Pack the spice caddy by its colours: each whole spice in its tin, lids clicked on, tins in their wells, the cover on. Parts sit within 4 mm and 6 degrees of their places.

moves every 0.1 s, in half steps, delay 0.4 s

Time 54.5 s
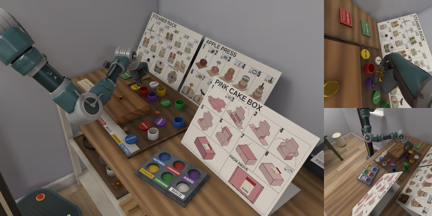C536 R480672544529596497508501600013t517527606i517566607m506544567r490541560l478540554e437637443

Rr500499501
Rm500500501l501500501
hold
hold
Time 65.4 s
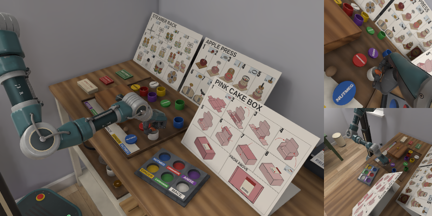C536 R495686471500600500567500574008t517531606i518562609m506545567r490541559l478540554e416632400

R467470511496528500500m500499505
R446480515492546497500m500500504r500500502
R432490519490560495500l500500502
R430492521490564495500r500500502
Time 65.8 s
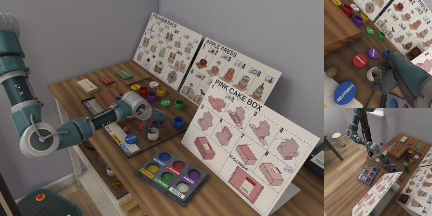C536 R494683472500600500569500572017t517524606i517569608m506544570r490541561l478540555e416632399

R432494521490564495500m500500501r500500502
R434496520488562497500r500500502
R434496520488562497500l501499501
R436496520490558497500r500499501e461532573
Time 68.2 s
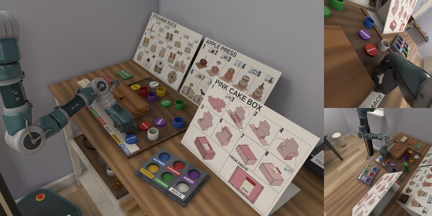C536 R465694481500600500589500454018t516524606i517570608m506543574r490540566l479539559e391652425

hold
Ri501495500
Ri500495500
Rt500501500i500495500
Rt500502500i500495500
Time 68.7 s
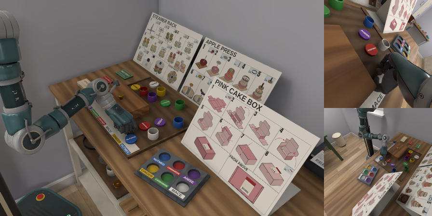C536 R465694481500600500589500454014t517526607i517567608m506543574r490540566l479539559e391652425

Rt500499499i500499499
Rt500502498i500498498m500500498r500500498l500500499
R498492500m500500497r500500497l500500497
R500480500t500503499i500497499m500500497
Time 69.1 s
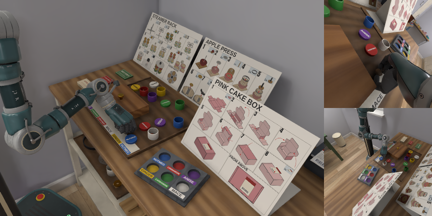C536 R465694481500600500589500454008t517529607i518561609m506543574r490540566l479539559e391652425

R516466504500496500500m500500497r500500497l501501498
R541458508500488500500m500500497r500500497l501501498
R571458511500480500500i501496499m500500497l500501498
R597464515498474500500
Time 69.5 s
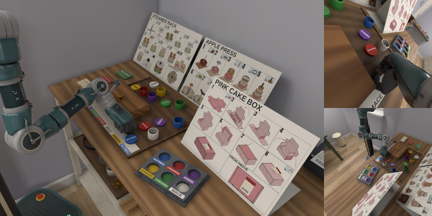C536 R465693481500600500589500454007t517530606i518561608m506543571r490540563l478539557e391652425

R611468517500470500500m500501498r500501499l500500499e594476503
R615470519500468500500e596470503
R615470517500468498500e592466505
R613470517500470498500
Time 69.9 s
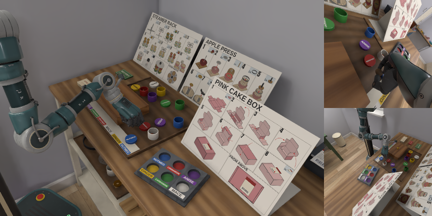C536 R475686482500600500593500463007t517531606i518561608m506544568r490540560l478541555e398651426

R611470517502470498500
R605470516502472500500
R587476512500476500500
R559482510500482498500
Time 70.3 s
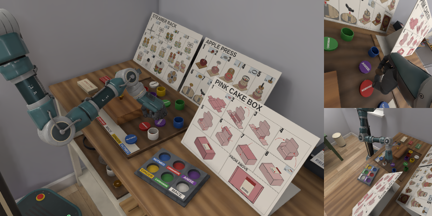C536 R502680486500600499599500487007t517531606i518561608m506545567r490541560l478541554e421644428

R530490505
R510494503502496498500
hold
hold
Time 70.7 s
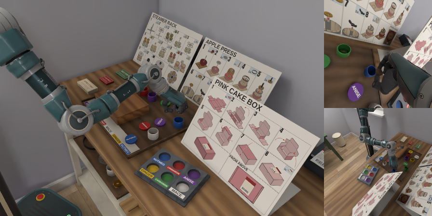C536 R520675489499600499600501503007t517531606i518561608m506545567r490541560l478541554e434637432

hold
R496512500
R496526502
R494542501t501501500i500496498r500501499
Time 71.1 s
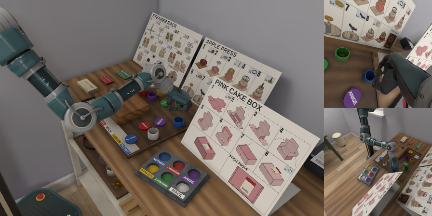C536 R521675490500600500600500505007t517531606i518561608m506545567r490541560l478541554e435636432

R496546504
R496540502
R496528500
R496514498
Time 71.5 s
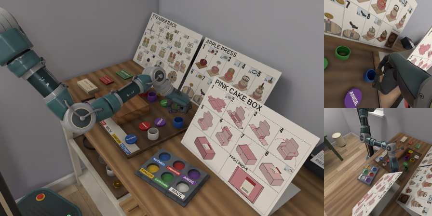C536 R521678490500600500600500505007t517531606i518561608m506545567r490541560l478541554e434637432

R496504500
hold
hold
hold
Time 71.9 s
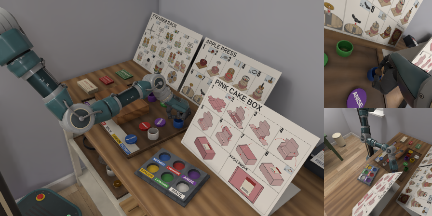C536 R521686490500600500600500505008t518530607i518561608m506545566r490542559l478540554e432639434

hold
hold
R498496498
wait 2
R496498500
hold
Rt499501499i500498499
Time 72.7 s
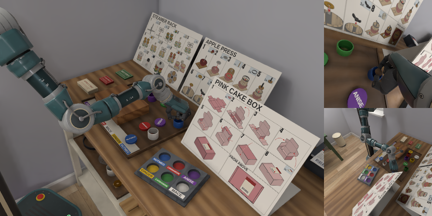C536 R521686490500600500600500505008t518530607i518561608m506545566r490542559l478540554e432639434

Rt499500500i500499500
R498496500t500499500i500501500
Rt501498500i500502500
Rt501497500i500502500
Rt500497500i500503500
R496488500t499497500i499505500m500499503r500500502l500500502
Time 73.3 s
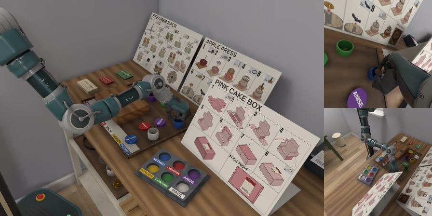C536 R521686490500600500600500505009t518530607i518562609m506545566r490542559l478540554e432639434

R496474500m500499505r500499505
R498448500i500502499m500500505
R498422498t499500500m500500504r500498503l500500502
R498414500m500500503r500500502
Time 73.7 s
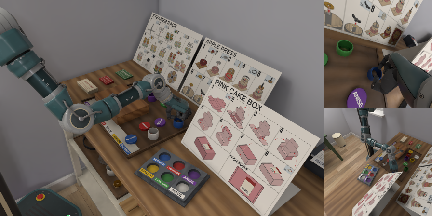C536 R521685490500600500600500505014t518526607i517566608m506544567r490542559l478540554e432639434

R496432500r500500502l500500502e521480492
R498460500
R498482500
Rl501499501
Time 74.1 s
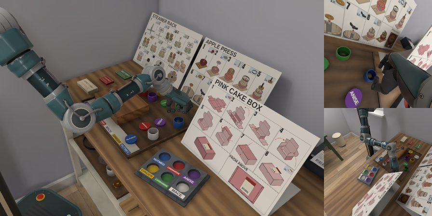C536 R521672490500600500600500505015t517525607i517568607m506544573r490540564l478540557e435636432

Rl501499502
Rl501499501
hold
Rt501498504i499504506m500500504
